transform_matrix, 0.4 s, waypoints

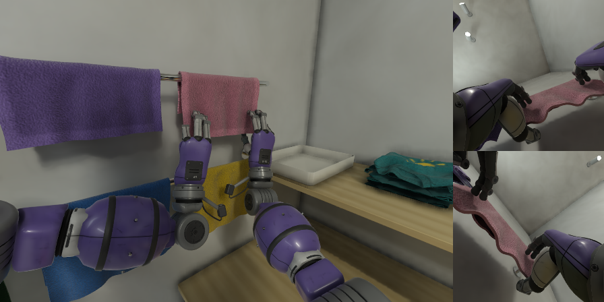R 745 -63 1322, 85 22 47, -39 -31 87, 55, tips 15 12 125, 24 82 125, 6 82 125, -10 40 66. L 637 75 1323, 85 22 47, 40 31 -86, 55, tips 15 -12 124, 24 -82 125, 6 -82 126, -10 -40 67. Base. Head 0 15. Camera 166 0 1397, 97 0 -26, 0 -100 0
right matrix: -0.338 -0.394 0.855 0.745 0.925 -0.307 0.224 -0.063 0.174 0.866 0.468 1.322; gripper: 0.055; thumb: 0.015 0.012 0.125; index: 0.024 0.082 0.125; middle: 0.006 0.082 0.125; ring: -0.010 0.040 0.066
left matrix: 0.338 0.399 0.853 0.637 -0.925 0.308 0.222 0.075 -0.175 -0.864 0.473 1.323; gripper: 0.055; thumb: 0.015 -0.012 0.124; index: 0.024 -0.082 0.125; middle: 0.006 -0.082 0.126; ring: -0.010 -0.040 0.067
base: 0.000 0.000 0.000
head: 0.001 0.262

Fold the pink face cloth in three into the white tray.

right matrix: -0.337 -0.393 0.855 0.745 0.925 -0.306 0.224 -0.063 0.174 0.867 0.467 1.335; gripper: 0.056; thumb: 0.015 0.011 0.125; index: 0.024 0.083 0.125; ring: -0.010 0.040 0.065
left matrix: 0.338 0.398 0.853 0.637 -0.925 0.309 0.222 0.076 -0.175 -0.864 0.473 1.335; gripper: 0.056; ring: -0.010 -0.040 0.066
head: 0.001 0.264
